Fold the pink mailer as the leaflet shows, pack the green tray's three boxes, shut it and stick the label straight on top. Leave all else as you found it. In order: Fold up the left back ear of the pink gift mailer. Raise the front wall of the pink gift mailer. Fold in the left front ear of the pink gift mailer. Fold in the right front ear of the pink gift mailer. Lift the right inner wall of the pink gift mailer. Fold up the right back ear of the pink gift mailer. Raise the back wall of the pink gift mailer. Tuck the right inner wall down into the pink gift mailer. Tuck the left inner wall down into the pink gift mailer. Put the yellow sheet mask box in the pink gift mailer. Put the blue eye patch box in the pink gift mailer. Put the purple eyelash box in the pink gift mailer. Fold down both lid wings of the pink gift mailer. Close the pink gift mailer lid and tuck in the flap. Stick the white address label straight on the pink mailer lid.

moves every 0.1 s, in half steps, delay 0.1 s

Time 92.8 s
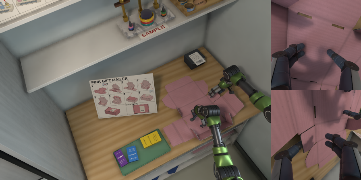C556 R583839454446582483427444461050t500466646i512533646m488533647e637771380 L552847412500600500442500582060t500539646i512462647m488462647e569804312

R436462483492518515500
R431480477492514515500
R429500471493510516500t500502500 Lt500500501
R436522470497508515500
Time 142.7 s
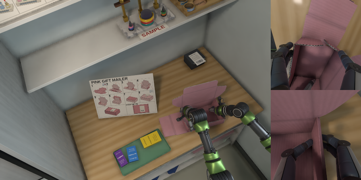C556 R583845433492577563598493520013t500485643i512516645m488515644e654815333 L532833407496600509458491590122t500571644i512432647m488432647e562807306

R502500499
R502500499500500500500t500521490
hold
hold
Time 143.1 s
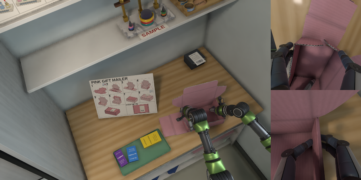C556 R583845433493578563598493521011t500485643i512514644m488513644e654815333 L532833407496600509458491590122t500571644i512432647m488432647e562807306

hold
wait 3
R499498498498500507500
R502498499497500515500
R502496499497500521500
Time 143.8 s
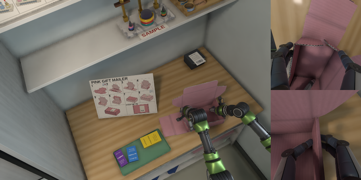C556 R583845433492578563598493521010t500486643i512513644m488513644e654815332 L532833407496600509458491590122t500571644i512432647m488432647e562807306

R503496500496500524500
R502494499496500524500
R502492499496500524500
R502490499495500522500
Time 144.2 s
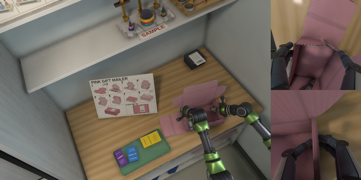C556 R584844433483577561598506521010t500486643i512512644m488513644e657816331 L532833407496600509458491590122t500571644i512432647m488432647e562807306

R503490500495500519500i500484493
hold
R500496500499500508500
hold
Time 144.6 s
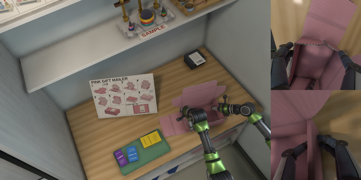C556 R584843433474577559596517520009t500485643i512510644m488513644e659817330 L532833407496600509458491590122t500571644i512432647m488432647e562807306

hold
hold
R502498499498500507500
R502498499497500513500
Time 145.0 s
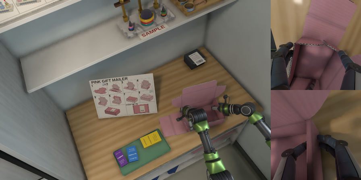C556 R584843433473576559596518521009t500485643i512510644m488513644e659817330 L532833407496600508458491590122t500571644i512432647m488432647e562807306

R502498499496500517500
R502496499497500518500
R502496499498500517500
R502496499497502515500i500487494
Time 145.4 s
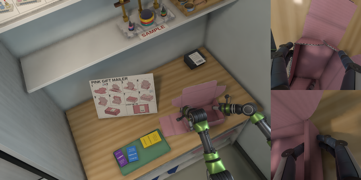C556 R584843433467575557594526520009t500485643i512509643m488513644e660817330 L532833407496600508458491590122t500571644i512432647m488432647e562807306

hold
R500496500
R500496500501500504500
hold
